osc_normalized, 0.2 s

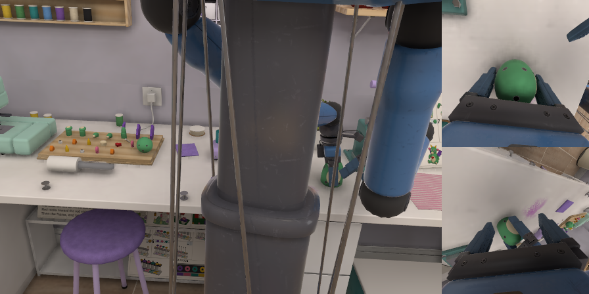R 461 -224 86, 17 57 -80, -62 69 36, 94. L 547 -167 27, 1 -17 -99, -100 -8 0, 79. Base. Camera -608 -48 626, 88 21 -42, 24 -97 4

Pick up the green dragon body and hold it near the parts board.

[0.000, 0.000, 0.000, 0.000, 0.000, 0.000, -1.00, 0.000, 0.000, -0.004, 0.000, 0.000, 0.000, 0.18, 0.000, 0.000, 0.000]
